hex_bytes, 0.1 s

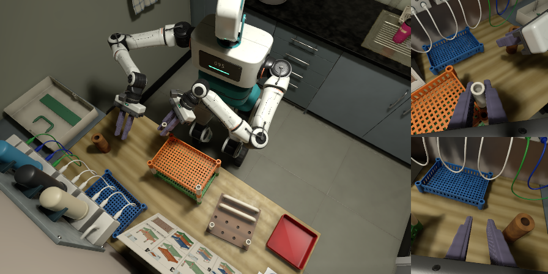R -364 976 528, -37 71 -60, -86 -1 52, 28. L -173 925 521, -63 70 -32, -45 0 89, 19. Base. Camera 1163, 1 88 47, 100 -1 0

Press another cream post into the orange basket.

800800800800800800C83800800800800800800FFF800800800
